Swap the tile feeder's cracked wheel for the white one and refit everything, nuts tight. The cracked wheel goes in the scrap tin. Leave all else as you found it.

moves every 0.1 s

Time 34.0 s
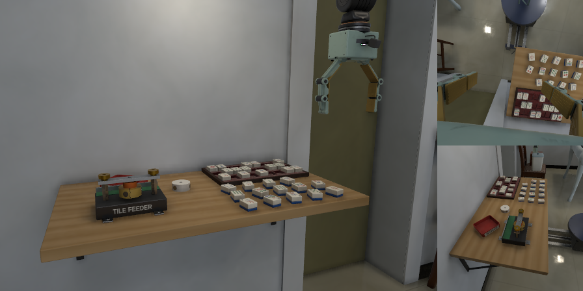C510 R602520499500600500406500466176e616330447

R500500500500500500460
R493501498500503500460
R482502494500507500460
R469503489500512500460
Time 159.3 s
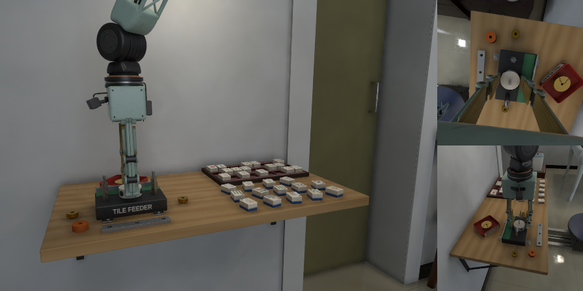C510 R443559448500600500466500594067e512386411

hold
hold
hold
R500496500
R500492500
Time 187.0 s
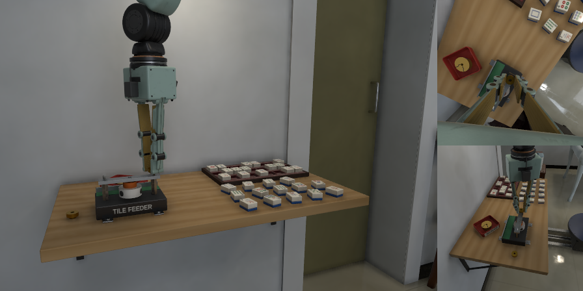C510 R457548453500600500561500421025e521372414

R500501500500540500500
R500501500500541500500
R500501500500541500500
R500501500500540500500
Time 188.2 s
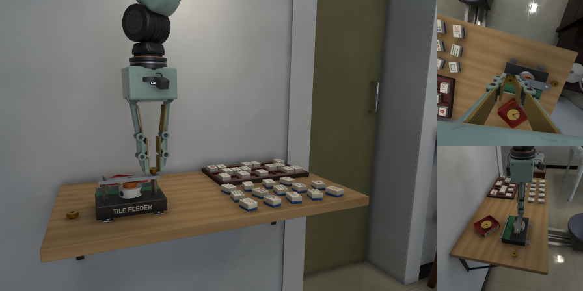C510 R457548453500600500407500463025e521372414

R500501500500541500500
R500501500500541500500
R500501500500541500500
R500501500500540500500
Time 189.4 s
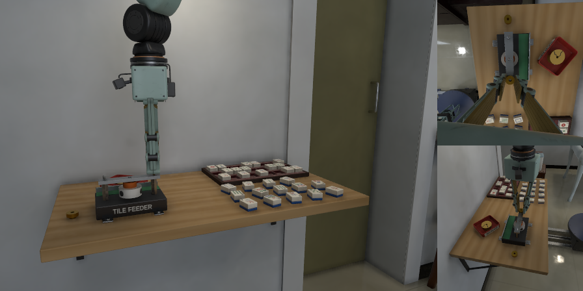C510 R457548453500600500490500600025e522372414

R500501500500541500500
R500501500500536500500
R500501500500520500500
hold
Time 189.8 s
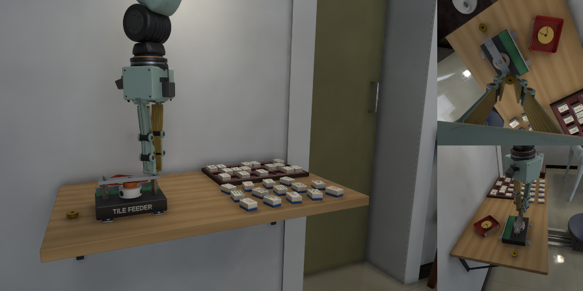C510 R457548453500600500531500595025e522372414

R500501500500500500500
hold
R500501500500500500513
hold
hold
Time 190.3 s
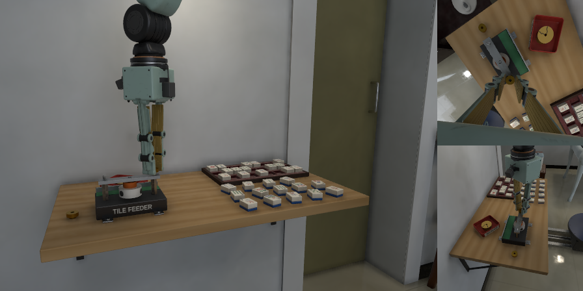C510 R457548453500600500531500595037e522372414

hold
R500500500500494500500
R500500500500479500500
R500500500500466500500
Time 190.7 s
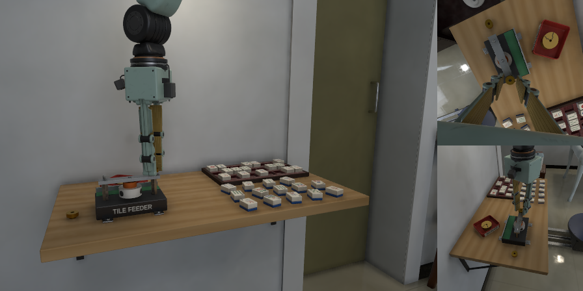C510 R457548453500600500511500599038e521373414

R500500500500461500500
R500500500500460500500
R500500500500460500500
R500499500500461500500
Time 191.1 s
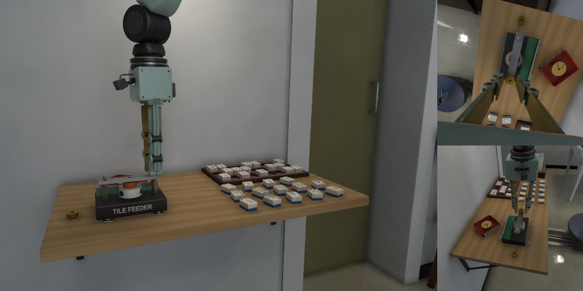C510 R457548453500600500452500588038e521373414

R500499500500461500500
R500500500500461500500
R500500500500460500500
R500500500500460500500
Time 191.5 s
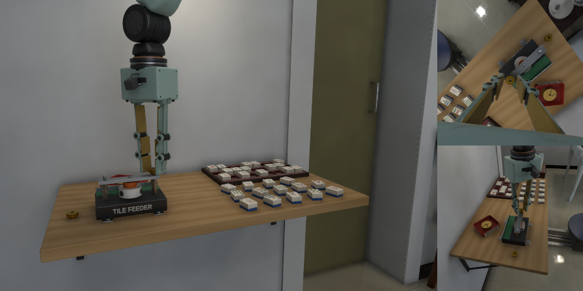C510 R457548453500600500411500545038e521372414

R500500500500461500500
R500500500500461500500
R500500500500460500500
R500500500500460500500
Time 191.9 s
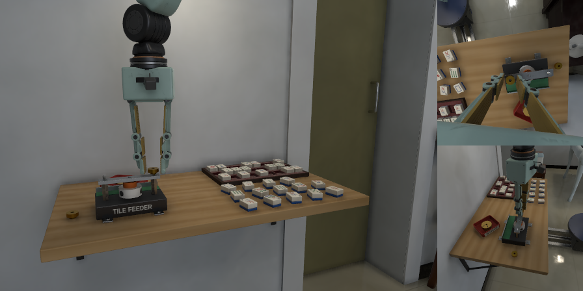C510 R457548453500600500401500486038e521372414

R500500500500461500500
R500500500500461500500
R500500500500461500500
R500500500500461500500
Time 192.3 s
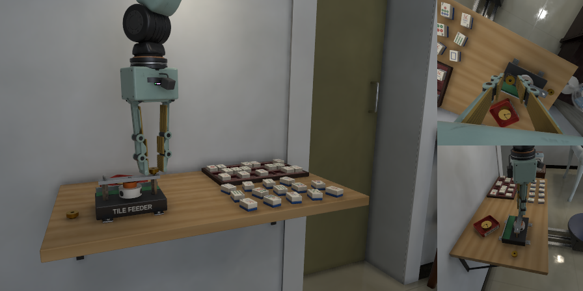C510 R457548453500600500426500433038e521372414

R500500500500461500500
R500500500500460500500
R500500500500460500500
R500500500500461500500
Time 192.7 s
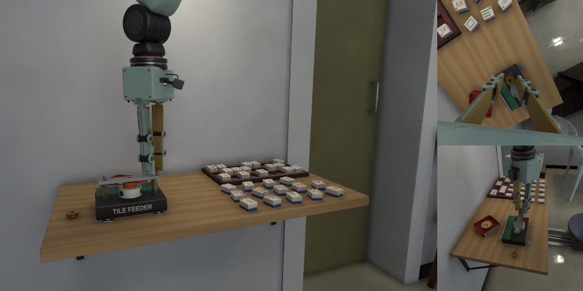C510 R457548453500600500477500403038e521372414

R500500500500461500500
R500500500500460500500
R500500500500460500500
R500500500500461500500
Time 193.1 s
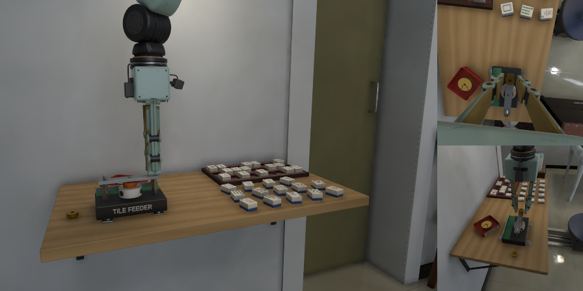C510 R457548453500600500537500407038e521372414

R500500500500461500500
R500500500500460500500
R500500500500461500500
R500500500500461500500
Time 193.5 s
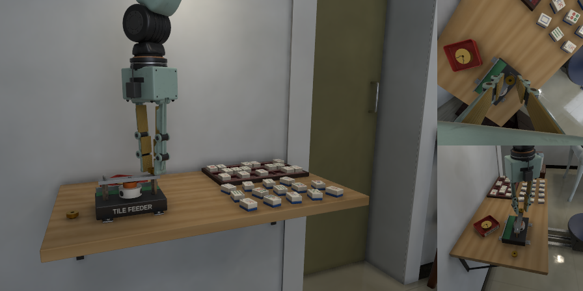C510 R457548453500600500583500444038e521372414

R500500500500461500500
R500500500500460500500
R500500500500460500500
R500500500500461500500
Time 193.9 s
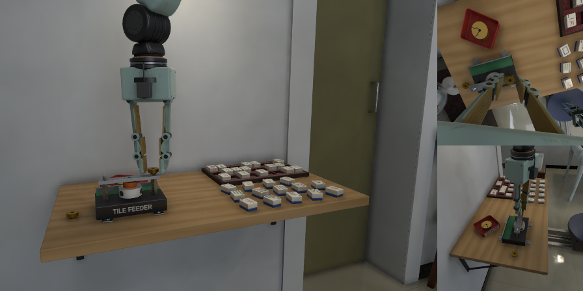C510 R457548453500600500600500501038e521372414

R500500500500461500500
R500499500500461500481
R500499500500474500500
R500500500500490500500
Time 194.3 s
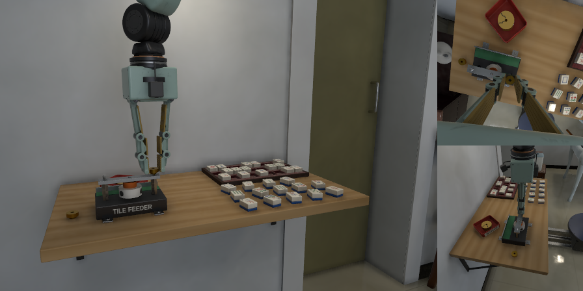C510 R457548453500600500589500546025e521372414

hold
R500501500500502500500
R500501500500514500500
R500501500500530500493
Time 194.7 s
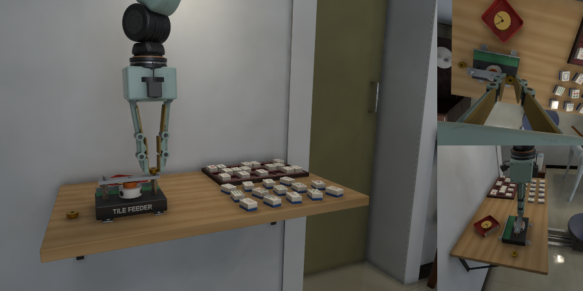C510 R457548453500600500592500538025e521372414

R500501500500538500504
R500501500500540500500
R500501500500540500500
R500501500500540500500
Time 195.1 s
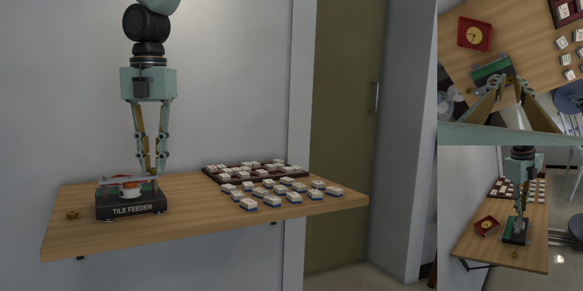C510 R457548453500600500596500473025e521372414

R500501500500539500500
R500501500500539500500
R500501500500540500500
R500501500500540500500
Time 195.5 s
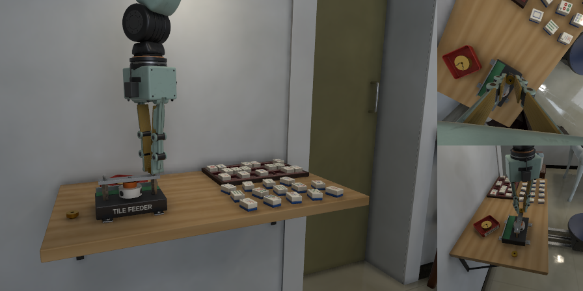C510 R457548453500600500564500423025e521372414

R500501500500539500500
R500501500500539500500
R500501500500540500500
R500501500500540500500
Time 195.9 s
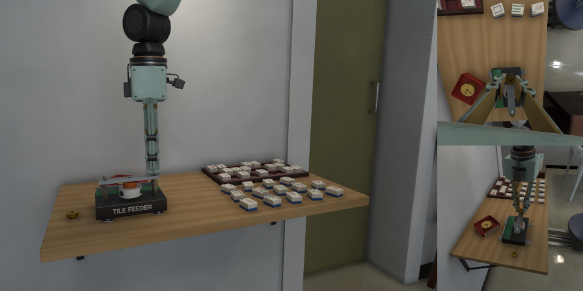C510 R457548453500600500508500400025e521372414

R500501500500539500500
R500501500500539500500
R500501500500540500500
R500501500500539500500
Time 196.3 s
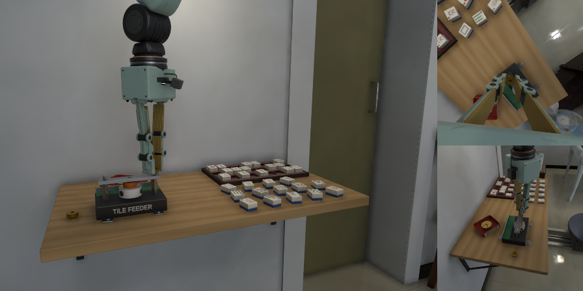C510 R457548453500600500451500413025e521372414

R500501500500539500500
R500501500500540500500
R500501500500540500500
R500501500500540500500
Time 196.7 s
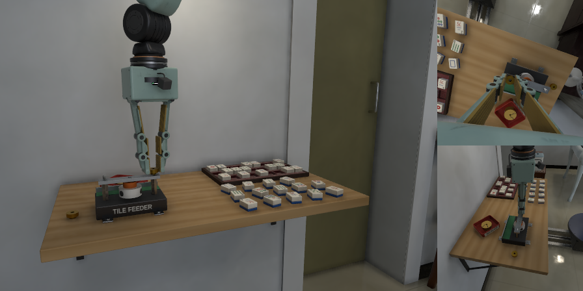C510 R457548453500600500410500456025e522372414

R500501500500540500500
R500501500500539500500
R500501500500539500500
R500501500500540500500
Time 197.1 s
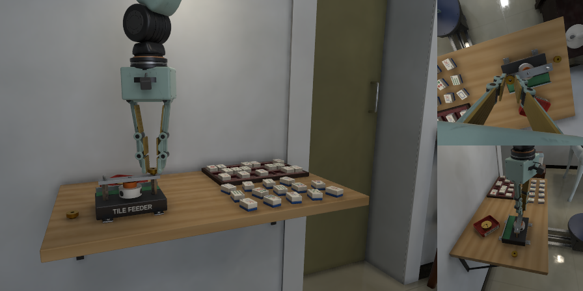C510 R457548453500600500401500515025e521372414

R500501500500540500500
R500501500500539500500
R500501500500539500500
R500501500500540500500
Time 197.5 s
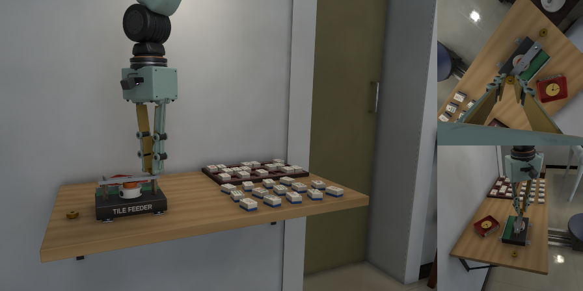C510 R457548453500600500427500569025e521372414

R500501500500540500500
R500501500500539500500
R500501500500539500500
R500501500500540500500
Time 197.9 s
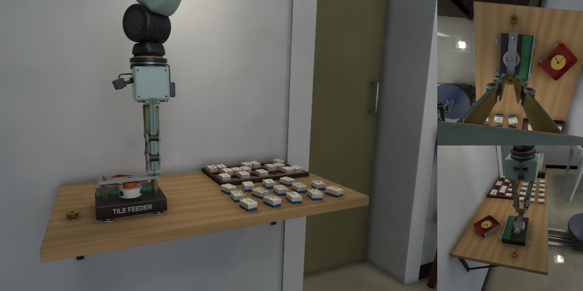C510 R457548453500600500479500598025e521372414

R500501500500540500500
R500501500500539500500
R500501500500532500500
R500501500500516500500
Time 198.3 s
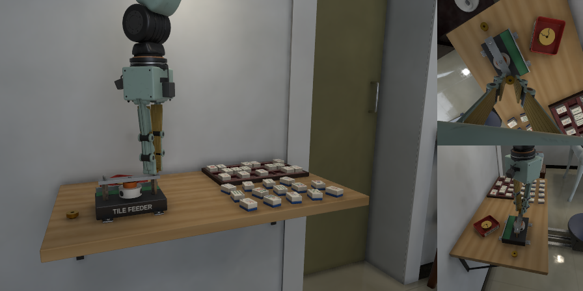C510 R457548453500600500530500595025e521372414

hold
hold
R500501500500500500513
hold
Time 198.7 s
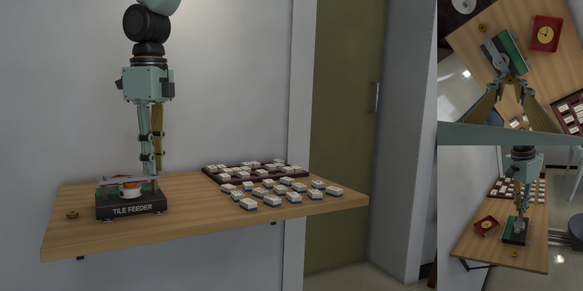C510 R457548453500600500531500595028e521372414

hold
hold
R500499500500498500500
R500499500500484500500
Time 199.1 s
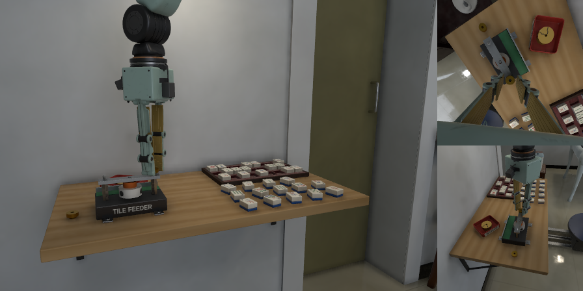C510 R457548453500600500528500596038e521373414

R500500500500469500500
R500500500500462500500
R500500500500460500500
R500500500500460500500
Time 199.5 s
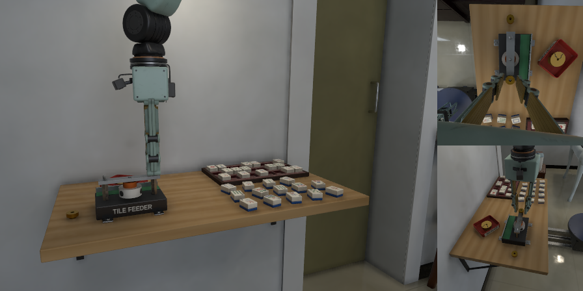C510 R457548453500600500470500595038e521372414

R500500500500460500500
R500500500500461500500
R500500500500461500500
R500500500500461500500
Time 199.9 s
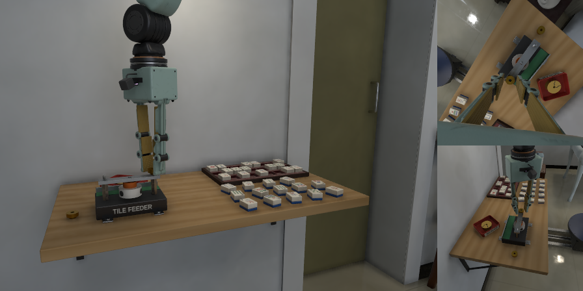C510 R457548453500600500422500562038e521372414

R500500500500460500500
R500500500500460500500
R500500500500461500500
R500500500500461500500
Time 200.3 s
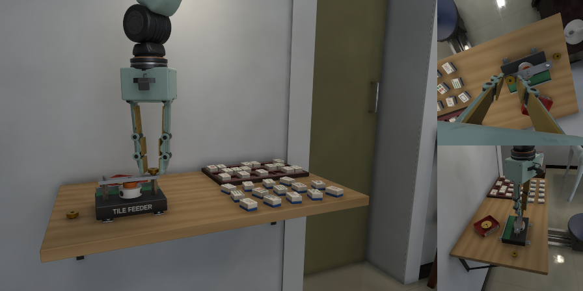C510 R457548453500600500400500506038e521372414

R500500500500461500500
R500500500500461499500
R500500500500460499500
R500500500500460500500
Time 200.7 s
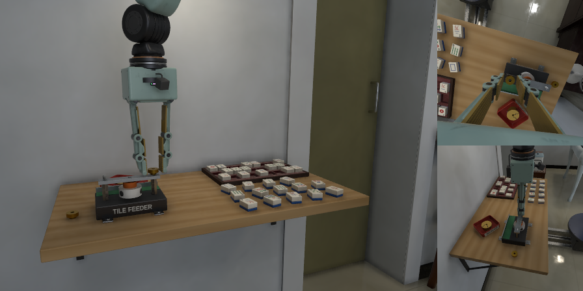C510 R457548453500600500414500448038e521373414

R500500500500460500500
R500500500500461500500
R500500500500461500500
R500500500500461500500
